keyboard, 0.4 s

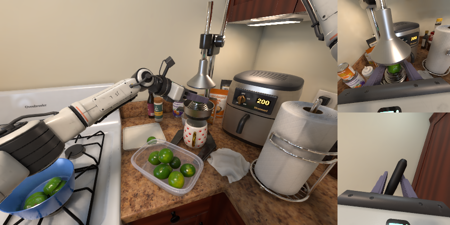R 194 -231 618, -27 -31 91, 96 -18 23, 44. L 128 220 539, 82 39 42, 46 0 -89, 64. Base. Head 0 29. Camera 1377, 0 48 88, 100 0 0

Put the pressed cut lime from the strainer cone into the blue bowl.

L> x4
